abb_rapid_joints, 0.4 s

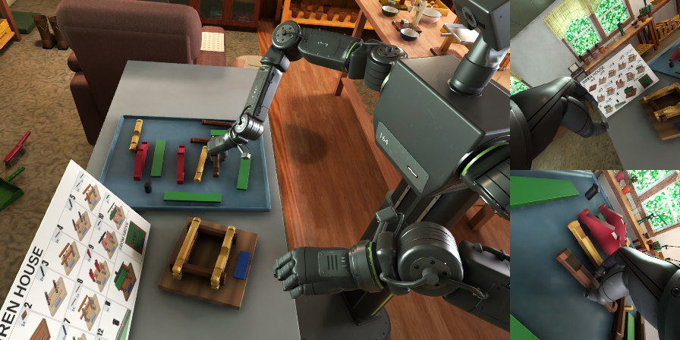R joints 77 64 -123 104 20 -53 92, 464 -387 22, -5 -20 -98, 97 -26 0, 7, tips 13 25 104, 13 53 106, 6 37 60, -8 34 54, -18 33 48. L joints 129 73 -121 122 81 -42 39, 507 220 375, 19 -21 -96, -91 32 -25, 18, tips 13 -18 104, 13 -61 105, 5 -37 62, -8 -34 56, -18 -33 50. Torso joints 846. Base. Camera 689 413 861, -30 -63 -72, -94 32 11
T_ROB_R: MoveAbsJ [77.1,64.4,-123.0,103.8,19.8,-53.3,92.3], vmax, fine, tool0;
T_ROB_R: g_MoveTo 7.5;
T_ROB_R: Set_thumb [12.5,24.7,104.5];
T_ROB_R: Set_index [12.7,53.0,105.6];
T_ROB_R: Set_middle [5.7,36.6,60.4];
T_ROB_R: Set_ring [-8.1,34.2,53.6];
T_ROB_R: Set_little [-17.5,32.7,48.3];
T_ROB_L: MoveAbsJ [129.3,72.7,-120.7,121.9,80.6,-41.9,38.9], vmax, fine, tool0;
T_ROB_L: g_MoveTo 18.1;
T_ROB_L: Set_thumb [12.6,-18.0,104.4];
T_ROB_L: Set_index [12.8,-60.7,105.3];
T_ROB_L: Set_middle [5.4,-36.6,62.1];
T_ROB_L: Set_ring [-8.2,-34.0,55.8];
T_ROB_L: Set_little [-17.8,-32.7,50.0];
Set_torso [846.1];
Set_base [0.0,0.0,0.0];

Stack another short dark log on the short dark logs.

T_ROB_R: MoveAbsJ [80.8,66.1,-122.3,107.6,22.9,-55.1,87.6], vmax, fine, tool0;
T_ROB_R: g_MoveTo 0.0;
T_ROB_R: Set_thumb [13.4,34.3,101.8];
T_ROB_R: Set_index [14.6,44.3,102.9];
T_ROB_R: Set_middle [5.7,36.6,56.1];
T_ROB_R: Set_ring [-8.1,34.1,50.9];
T_ROB_R: Set_little [-17.2,32.6,45.8];
T_ROB_L: MoveAbsJ [129.3,72.8,-120.7,121.9,80.6,-41.9,38.9], vmax, fine, tool0;
T_ROB_L: g_MoveTo 17.8;
T_ROB_L: Set_thumb [12.8,-18.5,104.3];
T_ROB_L: Set_index [12.1,-60.8,105.4];
T_ROB_L: Set_middle [5.3,-36.6,61.7];
T_ROB_L: Set_ring [-8.2,-34.1,55.9];
T_ROB_L: Set_little [-18.1,-32.7,50.4];
Set_base [-0.2,-0.2,0.0];
